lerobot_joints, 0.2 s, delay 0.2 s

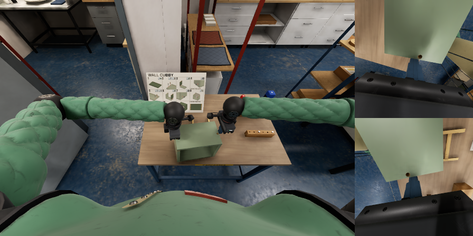R joints 67 61 -98 132 63 -77 -23, 505 -237 207, 0 2 -100, 99 14 0, 0. L joints 61 34 -92 130 60 -94 14, 467 20 215, -1 4 -100, -99 -15 0, 0. Torso joints 890. Base. Head 0 54. Camera 136 -3 859, 57 0 -82, 0 -100 0
{"right_j1.pos": 67.4, "right_j2.pos": 61.0, "right_j3.pos": -97.8, "right_j4.pos": 132.5, "right_j5.pos": 62.6, "right_j6.pos": -76.9, "right_j7.pos": -22.7, "right_grip.pos": 0, "left_j1.pos": 60.5, "left_j2.pos": 34.0, "left_j3.pos": -91.5, "left_j4.pos": 130.1, "left_j5.pos": 60.0, "left_j6.pos": -94.1, "left_j7.pos": 14.3, "left_grip.pos": 0, "t1.pos": 890.4, "forward.pos": 0.0, "left.pos": 0.0, "turn_left.pos": 0.0, "pan.pos": 0.0, "tilt.pos": 54.5}

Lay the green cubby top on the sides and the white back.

{"right_j1.pos": 67.3, "right_j2.pos": 60.9, "right_j3.pos": -97.6, "right_j4.pos": 132.4, "right_j5.pos": 63.0, "right_j6.pos": -76.2, "right_j7.pos": -23.0, "right_grip.pos": 0, "left_j1.pos": 60.5, "left_j2.pos": 33.9, "left_j3.pos": -91.2, "left_j4.pos": 129.9, "left_j5.pos": 59.9, "left_j6.pos": -93.5, "left_j7.pos": 14.0, "left_grip.pos": 0, "t1.pos": 890.5, "forward.pos": 0.0, "left.pos": 0.0, "turn_left.pos": 0.0, "pan.pos": 0.0, "tilt.pos": 54.4}
